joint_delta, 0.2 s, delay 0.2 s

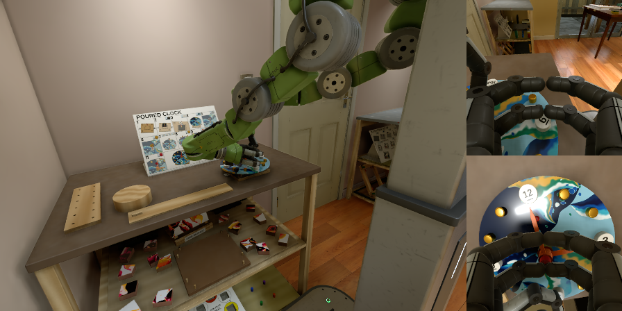R joints -36 4 47 40 143 105 -71, 482 81 908, 10 0 -100, -27 -96 -3, 0, tips 18 -7 130, 18 6 130, -18 8 123, -18 -7 123. L joints 18 -13 55 23 112 -137 17, 372 73 927, -20 -93 -30, -98 21 0, 1, tips 19 9 128, 18 -7 127, -18 -8 127, -18 8 128. Torso joints 844. Base. Camera -230 537 1211, 81 -47 -34, -51 -86 -5

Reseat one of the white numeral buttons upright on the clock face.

R495503471494503465524500t500502499i500497499m500496506r500503507 L507499493505495513492514t499508503i500490504m500491504r500509504 T498 B500500500
